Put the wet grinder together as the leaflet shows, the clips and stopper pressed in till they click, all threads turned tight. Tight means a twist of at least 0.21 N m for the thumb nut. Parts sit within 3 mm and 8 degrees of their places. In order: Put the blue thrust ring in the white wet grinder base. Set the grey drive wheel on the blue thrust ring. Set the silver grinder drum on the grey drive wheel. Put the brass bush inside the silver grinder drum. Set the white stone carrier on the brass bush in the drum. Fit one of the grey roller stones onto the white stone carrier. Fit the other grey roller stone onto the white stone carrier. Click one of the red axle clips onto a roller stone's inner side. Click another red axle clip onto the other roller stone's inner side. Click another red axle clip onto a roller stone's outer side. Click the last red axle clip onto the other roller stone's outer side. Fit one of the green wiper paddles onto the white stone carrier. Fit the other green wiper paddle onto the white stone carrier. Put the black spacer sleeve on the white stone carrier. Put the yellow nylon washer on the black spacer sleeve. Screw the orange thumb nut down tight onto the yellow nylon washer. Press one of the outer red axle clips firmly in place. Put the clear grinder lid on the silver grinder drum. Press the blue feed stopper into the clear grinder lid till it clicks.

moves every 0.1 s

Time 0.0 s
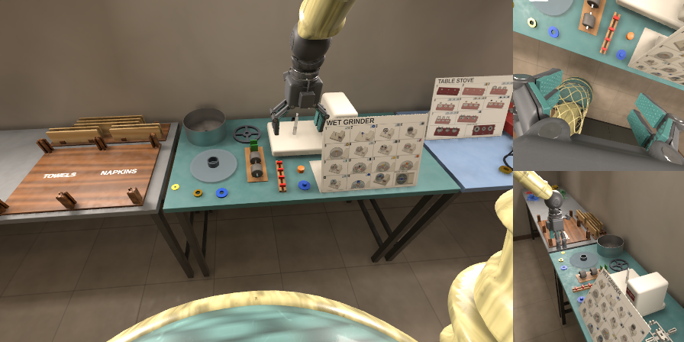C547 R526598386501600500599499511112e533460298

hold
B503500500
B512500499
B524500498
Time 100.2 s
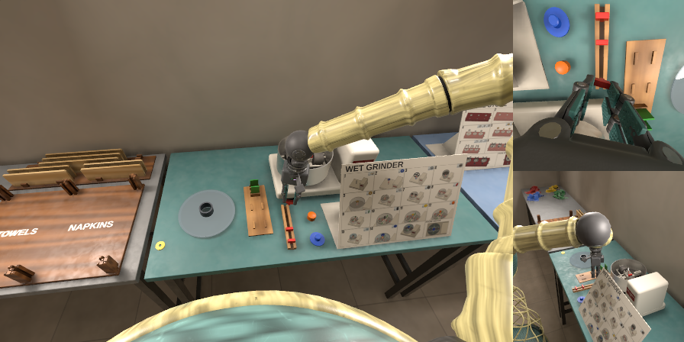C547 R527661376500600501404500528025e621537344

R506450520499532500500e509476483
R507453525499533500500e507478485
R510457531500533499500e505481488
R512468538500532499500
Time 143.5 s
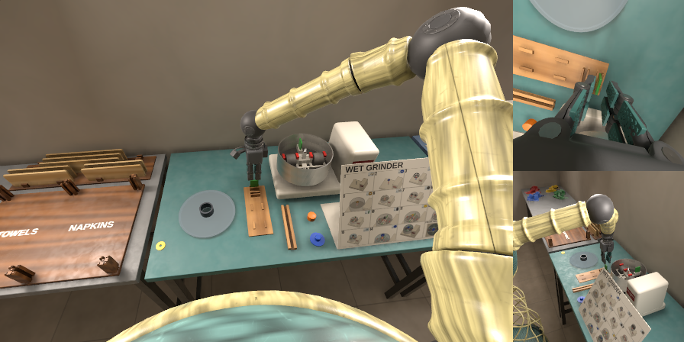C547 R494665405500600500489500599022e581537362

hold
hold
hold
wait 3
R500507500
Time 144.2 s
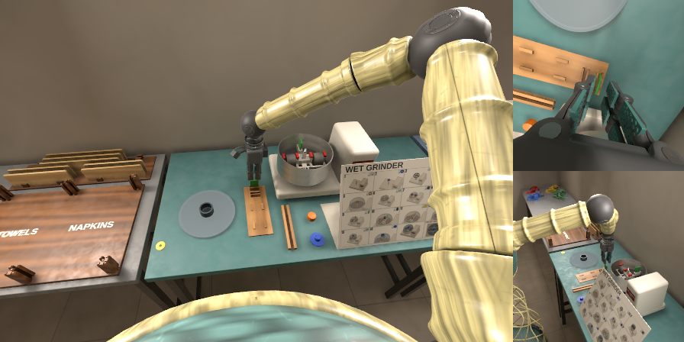C547 R494666405500600500489500599022e581537362

R500515499500499500500
R499520499
R499520500e497515505
R500518500e498513504
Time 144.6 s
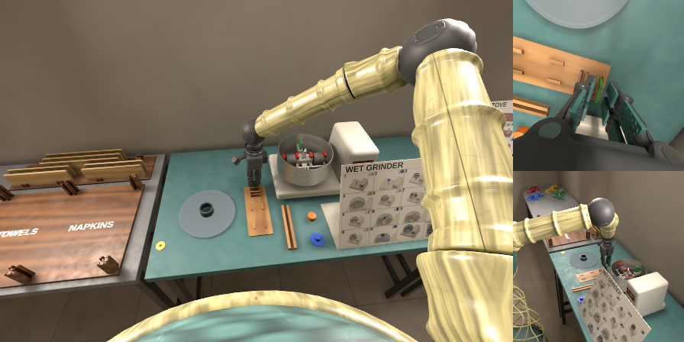C547 R494674405500600500488500599022e580542364

R500514500e497509503
R499507500
hold
hold
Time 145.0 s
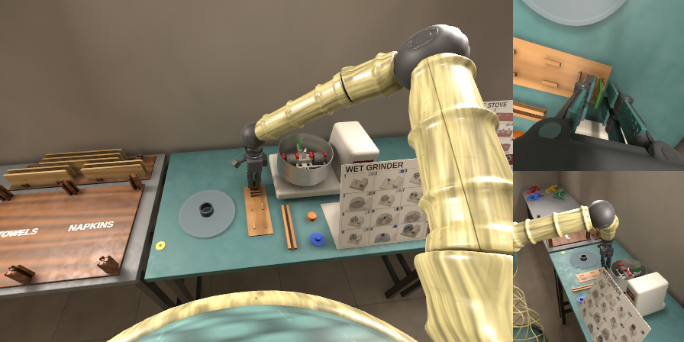C547 R494677405500600500488500599022e579544365

hold
R500500500500500500478
R500500500
hold
hold
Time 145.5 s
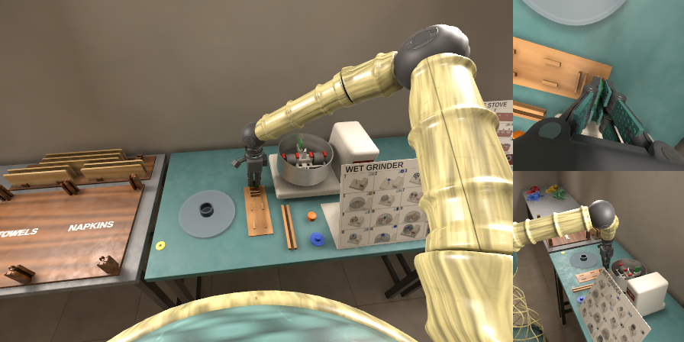C547 R494677405500600500488500599005e579544365

R500499500
R500493500
R500485500500499500500
R505474499500494500500
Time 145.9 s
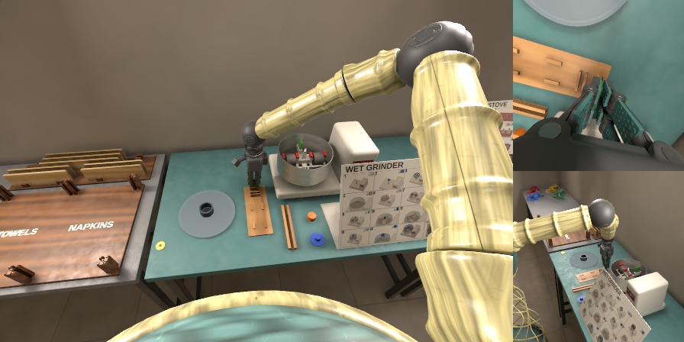C547 R494675405500600500488500599005e579542364

R510465498500488500500e520483490
R516459498500480500500e528484487
R520457498500472500500e533484484
R523456498500468500500e535485482
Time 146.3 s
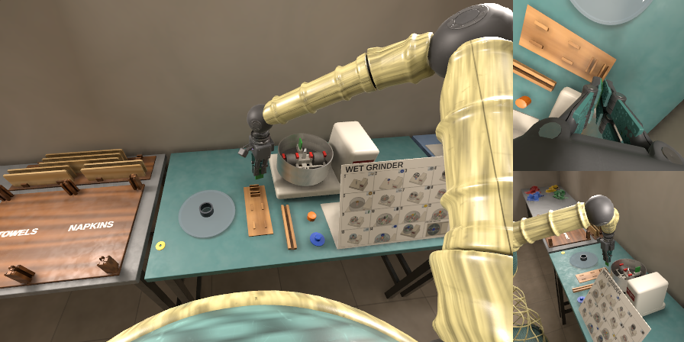C547 R500657404500600501460499592005e591534358

R523456498500468500500e534487482
R526458497500468499500e535489481
R529461497500468499500e536490479
R535468498500468500500e539496478
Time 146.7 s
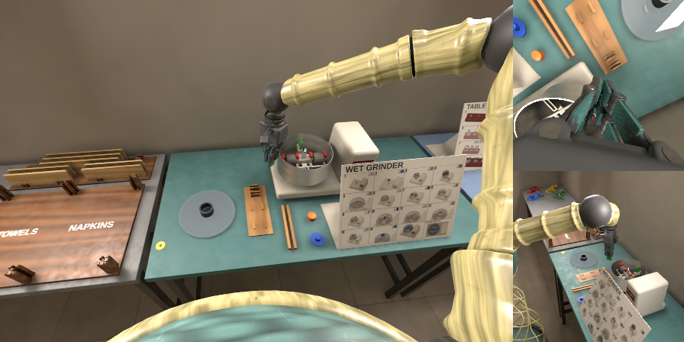C547 R512639403500600501422499562005e606529350

R541475499500468500500e541502477
R546484501500468499500e541507477
R548492503500468499500
R548499506500468499500
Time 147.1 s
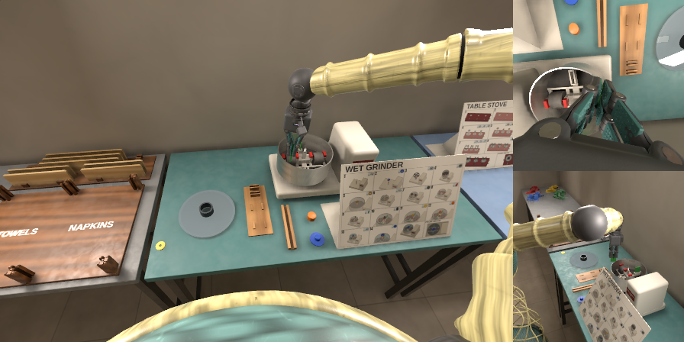C547 R530632403499600500402499519005e624531340

R546504506500470500500e532515481
R536513504500479500500e524517487
R524520502500489499500e514514494
R510524501500495499500e504511501
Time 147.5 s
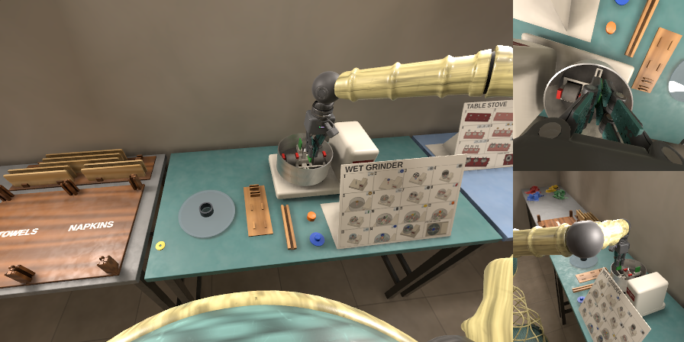C547 R546637405499600500401499488005e634538334

R502525500e500510504
R499521499
R499515499
R499508500
